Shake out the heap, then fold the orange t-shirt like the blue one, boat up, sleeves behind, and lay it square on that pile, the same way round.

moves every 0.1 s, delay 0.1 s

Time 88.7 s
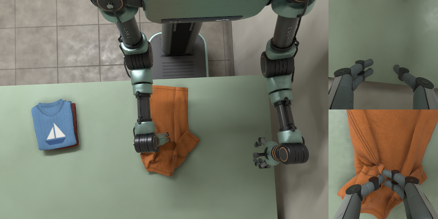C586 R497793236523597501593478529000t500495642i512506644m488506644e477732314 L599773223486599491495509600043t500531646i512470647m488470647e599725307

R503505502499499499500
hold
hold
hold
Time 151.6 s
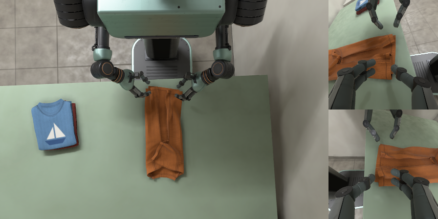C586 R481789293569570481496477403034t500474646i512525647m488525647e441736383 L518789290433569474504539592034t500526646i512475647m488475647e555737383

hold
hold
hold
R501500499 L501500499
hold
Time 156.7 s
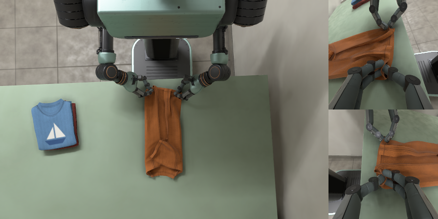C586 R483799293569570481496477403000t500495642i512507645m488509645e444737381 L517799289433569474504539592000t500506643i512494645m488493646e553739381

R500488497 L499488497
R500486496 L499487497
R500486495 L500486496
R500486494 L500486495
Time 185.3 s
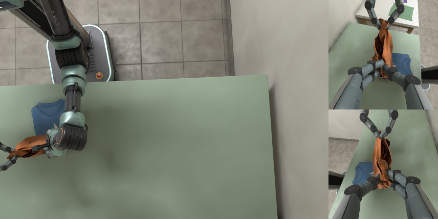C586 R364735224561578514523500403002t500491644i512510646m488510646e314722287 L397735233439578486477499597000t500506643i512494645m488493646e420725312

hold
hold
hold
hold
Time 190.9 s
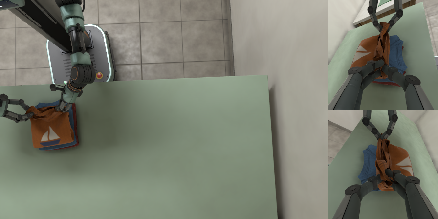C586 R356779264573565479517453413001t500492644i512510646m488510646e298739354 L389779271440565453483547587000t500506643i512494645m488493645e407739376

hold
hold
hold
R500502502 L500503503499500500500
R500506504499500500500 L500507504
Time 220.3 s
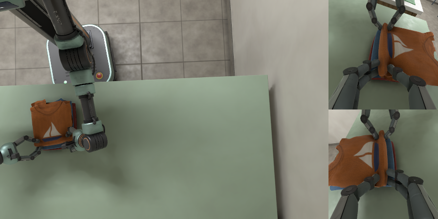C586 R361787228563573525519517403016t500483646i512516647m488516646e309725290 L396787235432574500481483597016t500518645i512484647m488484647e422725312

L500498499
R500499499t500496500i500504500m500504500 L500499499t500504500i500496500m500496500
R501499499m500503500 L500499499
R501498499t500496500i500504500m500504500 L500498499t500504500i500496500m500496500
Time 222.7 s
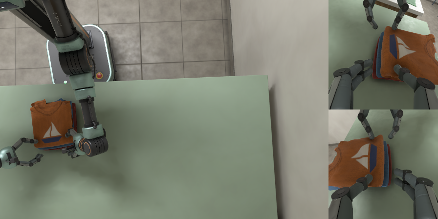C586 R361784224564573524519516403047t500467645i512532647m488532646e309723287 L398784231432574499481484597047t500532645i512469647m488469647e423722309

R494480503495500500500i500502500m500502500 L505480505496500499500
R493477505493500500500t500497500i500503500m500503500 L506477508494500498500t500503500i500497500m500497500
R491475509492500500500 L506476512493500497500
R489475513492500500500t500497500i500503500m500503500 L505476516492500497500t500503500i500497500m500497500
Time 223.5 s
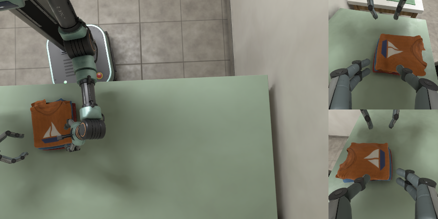C586 R354767230563577511519498402058t500462645i512537647m488537646e302733302 L402767240437577485481503598058t500538645i512463647m488463647e423733326

R490495519492500499500 L503494521493500498500
R490495520492500499500t500498500i500502500m500502500 L503495523492500498500t500502500i500498500m500498500
R489495522493500499500t500498500 L503496525492500498500
R489495523493500499500t500498500i500503500m500502500 L502496526493500498500t500502500i500498500m500498500
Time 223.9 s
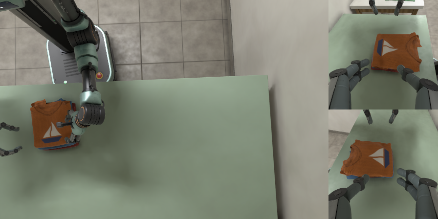C586 R350764237564577501519485403061t500460645i512538647m488539646e296738313 L404764248440577477481514597061t500540645i512461647m488461647e424738338

R489497525492500499500t500498500i500502500m500502500 L502496527493500498500i500498500m500498500
R488497526492500499500t500498500i500502500m500502500 L501497528492500498500t500502500i500498500m500498500
R489497529492500499500m500502500 L501497530492500498500i500498500m500498500
R489498530492500500500t500498500i500502500m500502500 L500498532493500498500t500502500i500498500m500498500
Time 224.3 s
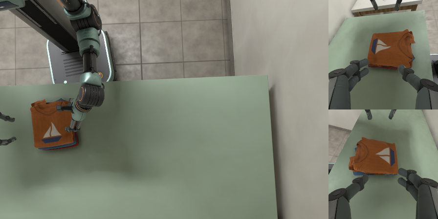C586 R345763246565576493518476405065t500458645i512541647m488540646e288740326 L405763257443576469481524595065t500541645i512460647m488460647e425740353

R488499531493500500500 L500498534493500498500i500498500m500498500
R489499530493500499500 L500499532493500499500
R493499519 L500499520495500499500
hold
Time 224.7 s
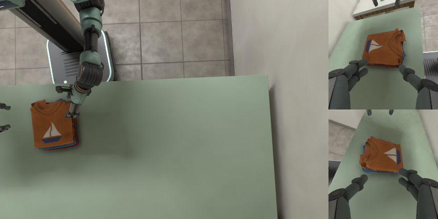C586 R340762259566573484518464409069t500457645i512542647m488542646e277738342 L405762272445573460482536591068t500543645i512458647m488458647e428739372

R500500500500500500500
hold
hold
hold
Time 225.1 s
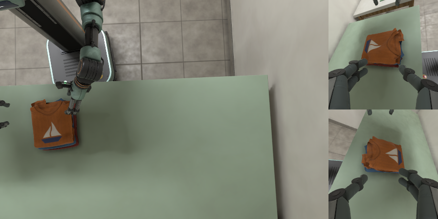C586 R339762261566573483518462409069t500456645i512542647m488542646e276738345 L405762274446573459482538591069t500543645i512457647m488457647e429739375

hold
R509504499503500500500 L490504490503501501500
R518508496507500500500 L480508477507501502500
R521510493508500500500 L476509472508500503500
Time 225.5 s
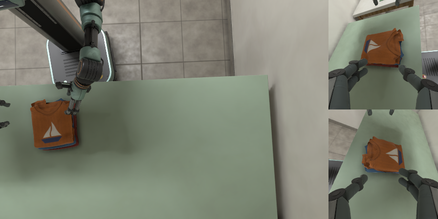C586 R340763261566573484518464408069t500456645i512542647m488542646e278738344 L403763273445573460482536591069t500543645i512457647m488457647e426740372

R519511494508499501500 L478511475508500503500
R518512497509499501500 L481512480508500502500
R517511498508500500500 L483511483508500502500
R514512498508500500500 L486512487507500502500
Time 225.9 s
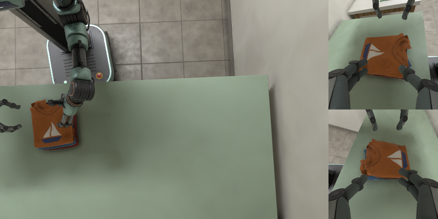C586 R349768259566575494519476405069t500456645i512542647m488542646e294741338 L394768261442575470481524595069t500543645i512457647m488457647e412741355

R512513497508499501500 L488513489507501502500
R511516497505500501500 L489516492505500502500
R510517498503500500500 L491517493503500501500
R508518499502500500500 L494518496502500500500
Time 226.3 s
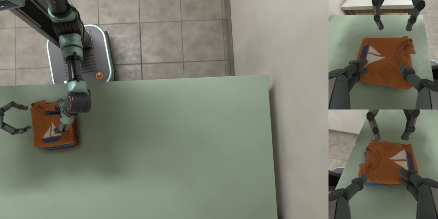C586 R355775257565576502519486403069t500456645i512542647m488542646e302741334 L388774256439576478481514597069t500543645i512457647m488457647e408740347

R505516499502500501500 L496516498502500500500
R502515501 L498515500
R500513501 L499512500
R499510502 L500510501
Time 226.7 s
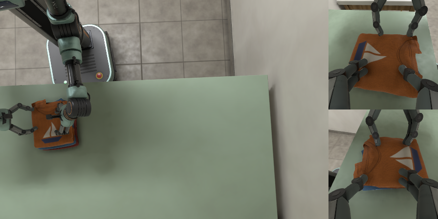C586 R357781257565576505519489402069t500456645i512542647m488542646e304741332 L386781255438576480481511598069t500543645i512457647m488457647e407739344

R498507503 L500507501
R497504503 L500504501
R498501503 Lt500501500
R498500502
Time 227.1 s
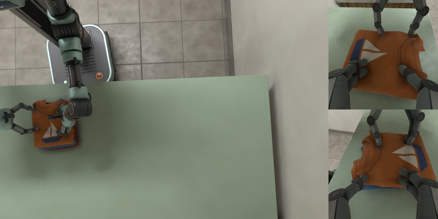C586 R357786258564576504519489402069t500456645i512542647m488542646e303741333 L386785254438576480481511598069t500543645i512457647m488457647e407739345

R499499502t500499500 L500500501
hold
L500500501
Lt500501501
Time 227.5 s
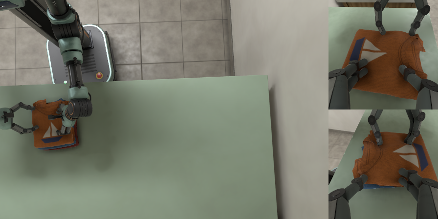C586 R356786258564576504519489402069t500456645i512542647m488542646e303741334 L386785254439576480481511598069t500544645i512457647m488457647e407739345

hold
Lm500499500
hold
R500500500 L500500500
hold
L500500500t500500499
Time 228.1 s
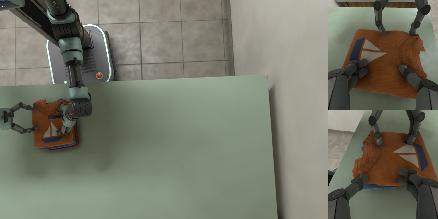C586 R356786258564576504519489402069t500456645i512542647m488542646e303741334 L386786254439576480481511598070t500545646i512457647m488457647e407739345

hold
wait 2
R499491501499500499500 L500491501499500500500
R499483500498500499500 L501483501498500500500
R498480501498500500500 L502480501498500500500
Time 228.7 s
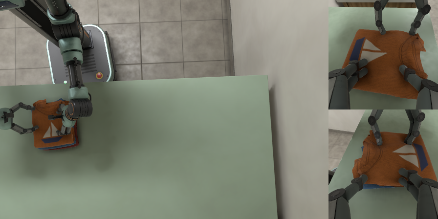C586 R356785258565576504519489402070t500456645i512542647m488542646e303741334 L386785254439576479481511598070t500544645i512457647m488457647e407739345

R497480501497500500500t500499500i500501500m500501500 L503480502498500500500i500499500
R495480501496500500500 L506480506496500499500
R492480501495500500500t500499500i500502500m500502500 L509480510495500498500t500501500i500498500m500499500
R489480502494500499500 L514481515494500498500
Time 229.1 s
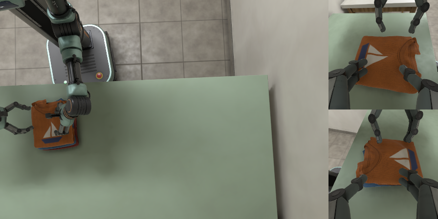C586 R355777257565576501519485403070t500455645i512543647m488543646e301741335 L388777254439576477481514597070t500544645i512457647m488457647e407740347

R485481503494500499500t500499500i500502500m500502500 L517481519494500498500t500502500m500498500
R482481503494501500500 L520481523494499498500i500499500
R482482503494501500500t500498500i500502500m500502500 L521482524495499498500t500502500i500498500m500498500
R482483503494500500500 L520483524495500498500
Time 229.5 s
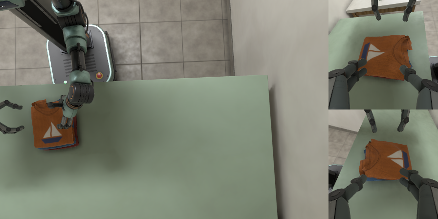C586 R349768258565576494518476405073t500455645i512544647m488545646e294741338 L395769262442576469481524595073t500546645i512456647m488455647e412741356

R483484505494500500500t500498500i500502500m500502500 L518484523495500498500t500502500i500498500m500498500
R484485506495500500500 L515485521495500498500
R485486508496500500500t500498500i500502500m500502500 L513486519496500498500t500502500i500498500m500498500
R485486509496501501500 L512486518497500499500
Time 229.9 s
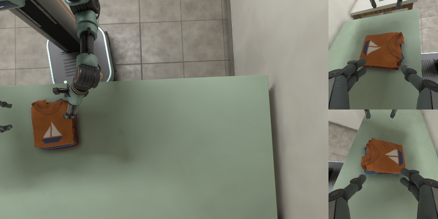C586 R341762259565575487518468407077t500453645i512546647m488546646e281739340 L403762272445575464482532593077t500548645i512454647m488454647e425740369

R484487511496501501500t500498500i500502500m500502500 L511487518497500499500t500502500i500498500m500498500
R485488513496500500500t500498500i500502500m500502500 L510488517496499498500
R484489515497500500500t500498500i500502500m500502500 L510489517496499498500t500502500i500498500m500498500
R483489516497500500500i500502500m500502500 L509489518497500499500i500498500m500498500
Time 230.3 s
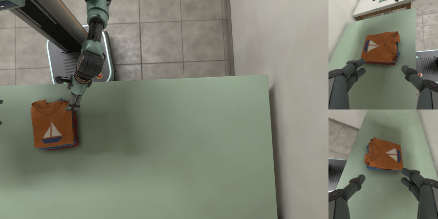C586 R335756263564575482518463409080t500451645i512548647m488548646e265734343 L407756279447575460482537591080t500550645i512452647m488452647e438736379

R485490516496500500500t500499500 L507490516497500499500
R492494511 L504494510
L501498504
R500499501
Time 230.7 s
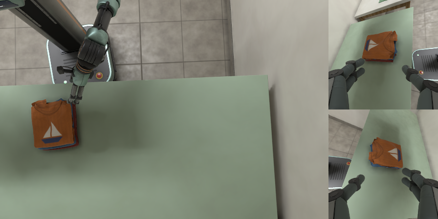C586 R329753269564574479518459411083t500449645i512550647m488550646e246721345 L410753285449574456483541590083t500551645i512450647m488450647e452727387

hold
hold
hold
hold
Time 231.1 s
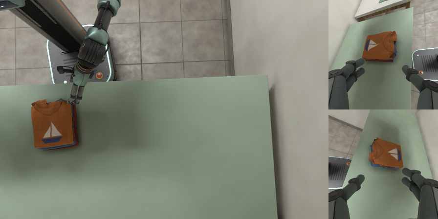C586 R329753269564574479518459410083t500449645i512550647m488550646e246721345 L410753285448574456482541590083t500551645i512450647m488450647e452727387

L500499501
hold
hold
hold
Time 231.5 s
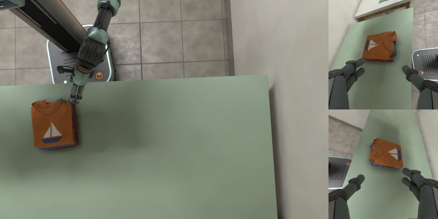C586 R329753269564574479518459410083t500449645i512550647m488550646e246721345 L410753285448574456482541590083t500551645i512450647m488450647e452727387

hold
hold
hold
hold
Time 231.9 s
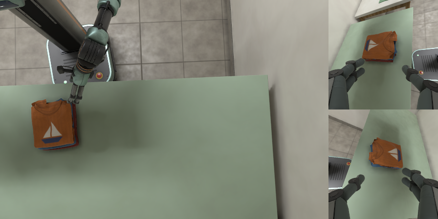C586 R329753269564574479518459410083t500449645i512550647m488550646e246721345 L410753285448574456482541590083t500551645i512450647m488450647e452727387

done
